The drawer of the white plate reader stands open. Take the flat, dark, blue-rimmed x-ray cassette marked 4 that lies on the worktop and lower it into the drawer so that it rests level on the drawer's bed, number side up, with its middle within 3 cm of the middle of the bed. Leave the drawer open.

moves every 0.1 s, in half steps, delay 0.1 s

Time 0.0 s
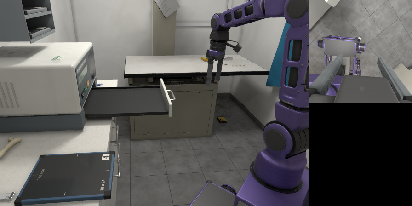C526 R562585480500600500563500578080e595504401

hold
R490510499496500504500
R472524496491502511500
R453540489483504517500
R438552480478504524500
R434554470476504528500
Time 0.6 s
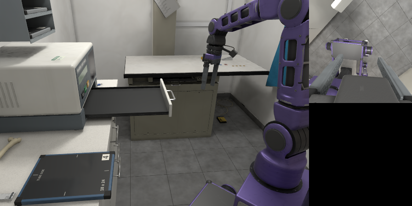C526 R555592479490599491563513576080e593504405

R433550465478506532500
R435544458478508534500
R437542452478508532500
R436538448480508531500
R434534444480508533500
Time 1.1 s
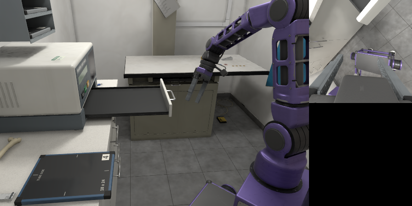C526 R537605468462588472559546566080e590506413

R436532440480510533500
R436532438480510533500
R435530436480512531500
R433530434480512531500
R433530430480512531500
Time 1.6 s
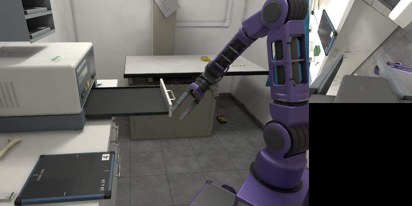C526 R519613451435567463547573550080e588508418

R433528428480514529500
R431528425478516530500
R428528421478516530500
R428526421478516528500
R428522419480514525500
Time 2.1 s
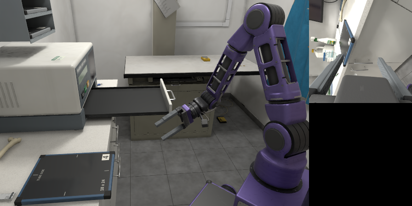C526 R500621431415538463529591528080e581515430

R428522419480516525500
R430524417482518523500
R434524416483518521500
R436524416487520519500
R440526416489522517500
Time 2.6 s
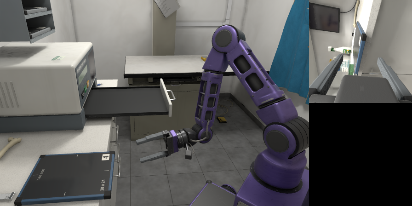C526 R482627408405513472511599509080e561533445

R446526414491522515500e393606495
R457522425493520513500e411596488
R470516444495516508500
R482510467496510504500
R493504486498504502500
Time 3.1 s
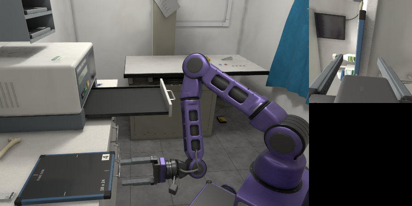C526 R470633389401501489501600501080e536557444

hold
hold
R496498500500500500492
R480496501
R462494503500500500473
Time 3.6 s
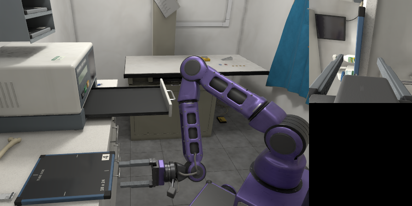C526 R468633388400500490500600500073e534560443

R450494503
R446494506500500500478
R456496505
R472498502
R486498501
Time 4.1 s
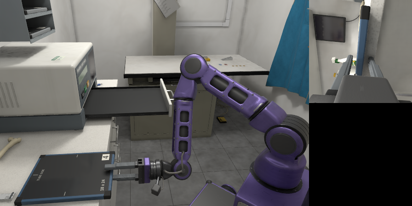C526 R457632389400500490500600500036e534558441

hold
R500500500
R500500500500500500464
hold
hold
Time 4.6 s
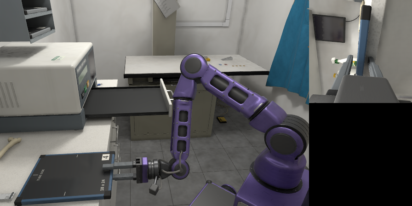C526 R455632389401500490500600500028e533557440

hold
hold
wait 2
R506488504500498500500
R513476511500494500500
R526460522500490500500
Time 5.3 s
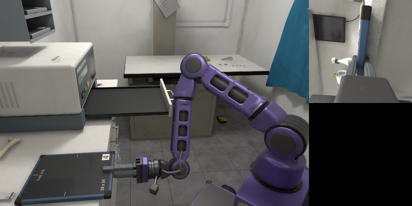C526 R456631389401500489500600500015e534556440

R532454528500488504500e554454522
R523464520
hold
hold
hold
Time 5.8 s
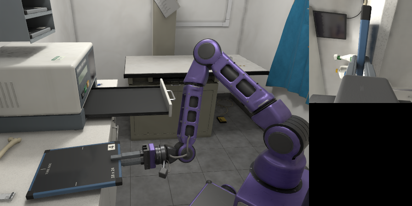C526 R461624394402503483503600501015e545545443

hold
hold
R513484513498498506500
R528472528498496504500
R545460547498496504500
R554456560498496504500
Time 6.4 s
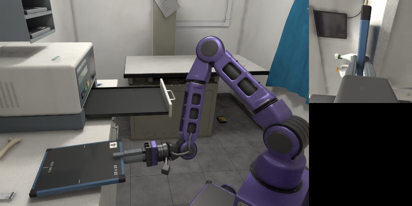C526 R464622397402504480504600501015e549541444

R563458576498498502500e585452512
R566462582500500500500e589454506
R564464588500502500500
R558466592500504500500
R551466597500506500500
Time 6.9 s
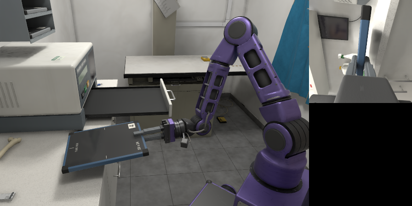C526 R481613416403509477509600502015e572525443

R543464599500506498500
R533460604500508500500
R525460607502508500500
R514462609502506500500
R506464610500506500500
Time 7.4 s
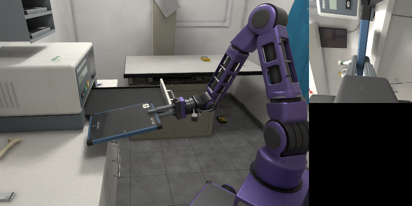C526 R492604443403516481516599503015e587515434

R495466609500506500500
R489468609500506500500
R484472609500506502500
R480478610500506502500
R475482608500504502500
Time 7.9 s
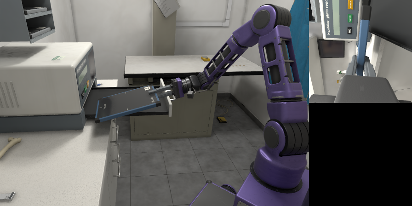C526 R491597473404523485522597503015e589517437

R474486610500506500500
R474494610500506500500
R473502608502506500500
R475512600502504500500
R476516588502504498500
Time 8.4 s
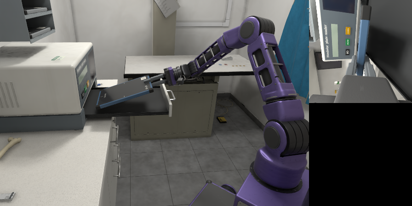C526 R484596503405529488529596503015e584527449

R483514567500504500500
R487510545500502502500
R494502522
hold
hold
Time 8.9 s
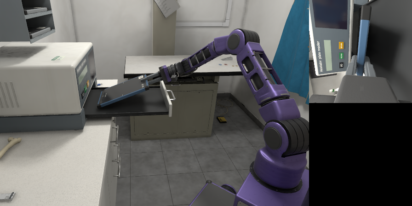C526 R480600519407534490534594503015e579537457

hold
hold
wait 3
R502494498499500508500
hold
hold
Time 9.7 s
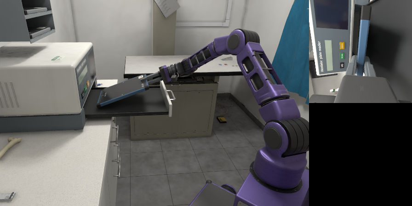C526 R480600518406533490533594503015e579537457

R498496500500500506500
R498500502
R498510506500500504500
R499520508499500492515
R498518504501500486500
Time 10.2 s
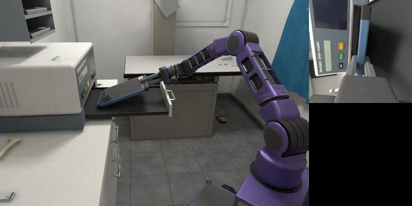C526 R480602519407534491534594504017e579538458

R500520500503500480518
R502528500502500472500
R502530500504500468510
R502534500504500464500
R504534502504502466504
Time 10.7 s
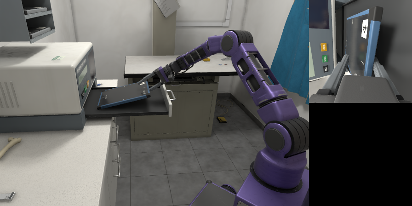C526 R480609519418556491556583506053e572537455

R506532502504502472500
R512526501503500480500
R516518501501500488500
R516510501500500494500
R514504501500500496500
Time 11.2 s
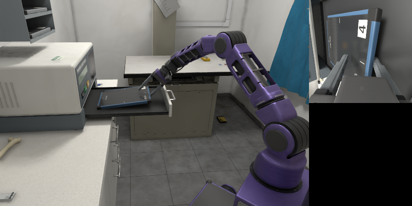C526 R483617520431572493571570507057e565538452

R510502501502500494500
R510500501501500492500
R508500501500500494500
R504502500500500496500
R502502500
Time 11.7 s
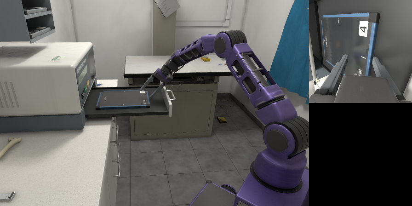C526 R485617520434575493575566508057e565537452

hold
hold
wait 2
R498502500
hold
R500502500
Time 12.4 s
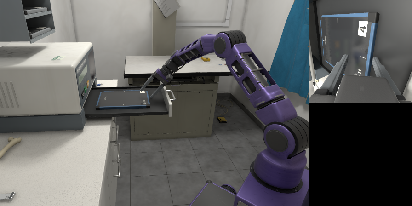C526 R485618520435576493575566508057e565537452

hold
hold
R508482501
R516460501500500500514
R524434502
R528416502500500500518
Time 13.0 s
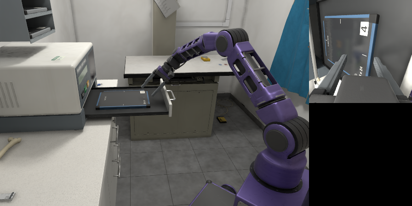C526 R487614520435576494575566508062e566535451

R528410502
R526420502
R516448503
R508474501
R502492500
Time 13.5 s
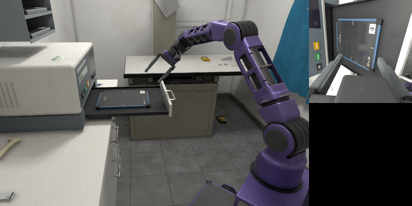C526 R494593521435576494575565508080e571529446

hold
R500500500
hold
hold
hold
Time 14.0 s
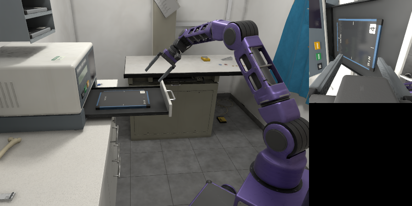C526 R494592521435576494575565508080e571528446

hold
hold
hold
hold
hold
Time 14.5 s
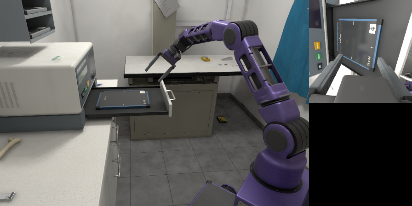C526 R494592521435576494575566508080e571528446

done
